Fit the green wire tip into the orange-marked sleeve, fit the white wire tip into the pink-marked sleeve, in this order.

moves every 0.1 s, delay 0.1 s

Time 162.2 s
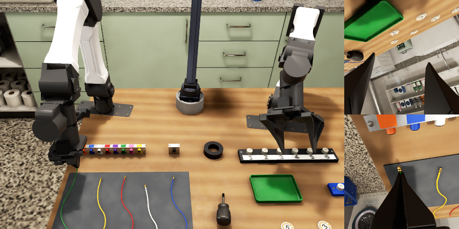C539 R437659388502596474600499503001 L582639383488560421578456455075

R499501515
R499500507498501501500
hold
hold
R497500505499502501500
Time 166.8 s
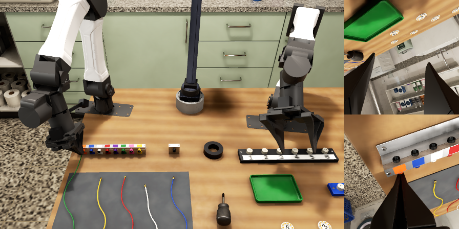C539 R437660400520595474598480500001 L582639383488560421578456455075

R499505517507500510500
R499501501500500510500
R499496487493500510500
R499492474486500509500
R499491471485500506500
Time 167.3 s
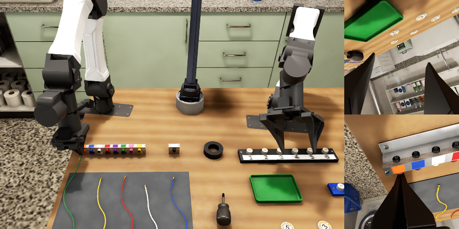C539 R437660399505596473600495501001 L582639383488560421578456455075

R499491471
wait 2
R499496488494500501500
R500502506502501501500
R500505524510501501500
R501507541518501500500
R502508555524501497500
R504508565529501493500
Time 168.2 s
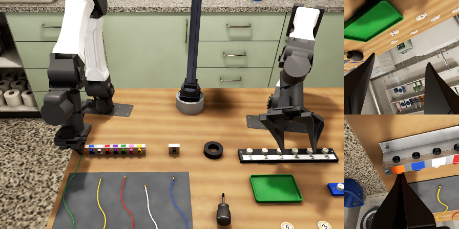C539 R437660400501596474600499501001 L582639383488560421578456455075

R507507569531502487500
R509506572533503481500
R512505573534504477500
R514504575535504475500
R516502577536504474500
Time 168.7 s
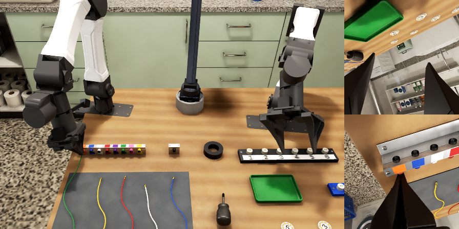C539 R437660401521595475598479500001 L582639383488560421578456455075

R518500579537503474500
R519498582540503473500
R521495587543502473500
R523491596548501475500
R524487606554499477500
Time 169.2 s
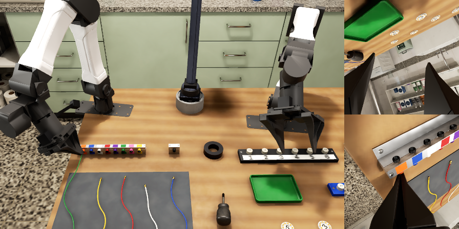C539 R437659401549584476586449498001 L582639383488560421578456455075

R525482613559496477500
R526478618562494475500
R522476614560492474500
R520477612559490476500
R524478617559488488500
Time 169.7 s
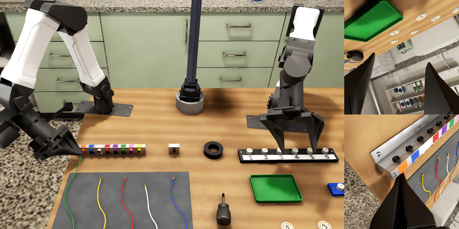C539 R437659401570568477569428496001 L582639383488560421578456455075

R527480620558486502500
R526485614554487509500
R523491605550490511500
R520495595545493510500
R518499586540495510500
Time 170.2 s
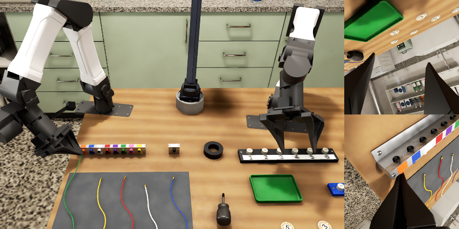C539 R438660401558577475580440498001 L582639383488560421578456455075

R516501582538495512500
R514503581537495515500
R513505580536496516500
R511507579535497517500
R508508574532497518500
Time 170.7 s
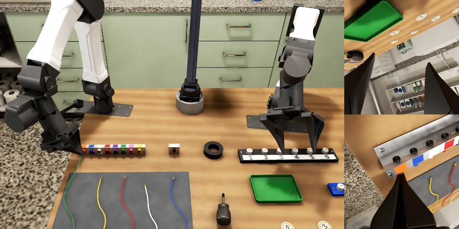C539 R437660401535590474593464500001 L582639383488560421578456455075

R506509567528498517500
R503509552522499514500
R500508536515500512500
R499505520508500511500
R498501503500500511500
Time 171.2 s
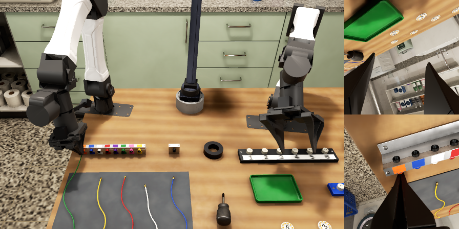C539 R437660400513595473599487501001 L582639383488560421578456455075

R498496487493500510500
R499491473487501509500
R499490470486501507500
R498490470486500504500
hold
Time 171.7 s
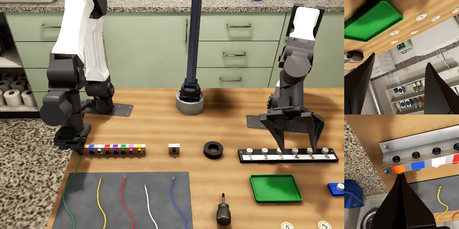C539 R437659399501596473600499501001 L582639383488560421578456455075

hold
R499493476492500501513
R498496482499500501500
R498498489506500501500
R499502500511500501500
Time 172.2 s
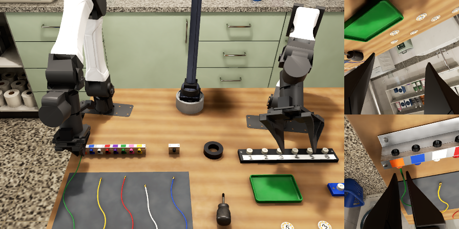C539 R437659397501596474600499501014 L582639383488560421578456455075

R500504508510500501500
R501503510
hold
R500500503
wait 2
R501500503501500500486
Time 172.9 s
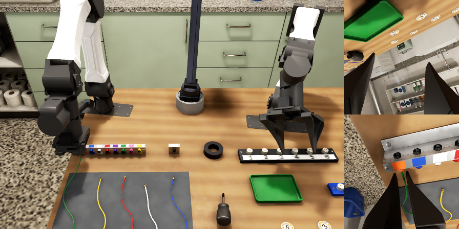C539 R436660399500599483600500501014 L582639383488560421578456455075

R502500503
R501500503501499501500
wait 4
R501502521508500501500
R502504538516500500500
R503503554524500500500
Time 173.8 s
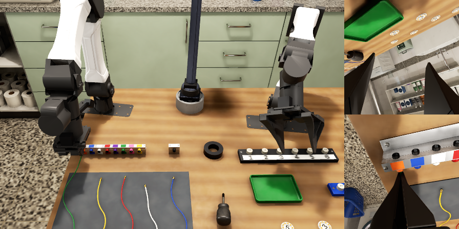C539 R437660400500599485600500501001 L582639383488560421578456455075

R503502569531501499500
R504499583537501496500
R506496596544502492500
R508491607549502488500
R511486617555503484500
R514481625559503482500
R518476632563503480500
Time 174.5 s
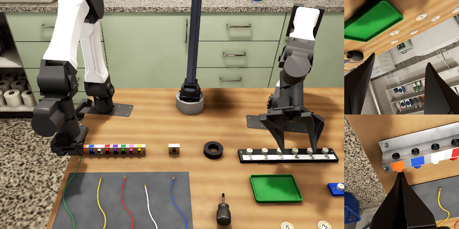C539 R437660400509599487600491500001 L582639383488560421578456455075

R521471636565503477500
R523466639567503474500
R524462640569503472500
R525458639570501471500
R524456636570500469500
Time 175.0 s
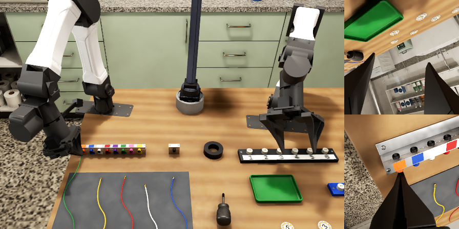C539 R437660401533594489594466498001 L582639383488560421578456455075

R523455633570498469500
R521456630569495472500
R521457630568492479500
R522457637568489491500
R524458644570487502500
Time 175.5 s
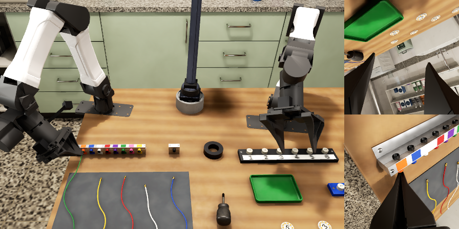C539 R437660401558580488581441497001 L582639383488560421578456455075

R524462645568487509500
R521466644567488513500
R519470642566490514500
R517474639564492514500
R515478634561493514500
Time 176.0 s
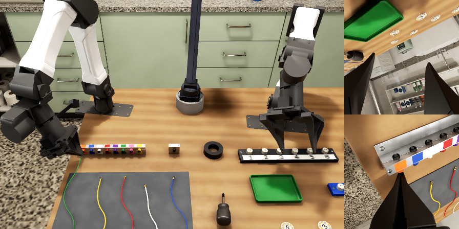C539 R438660401538592487592462500001 L582639383488560421578456455075

R512482627557495513500
R509487614551497510500
R507492599544498507500
R505495583536499506500
R503500569529499506500
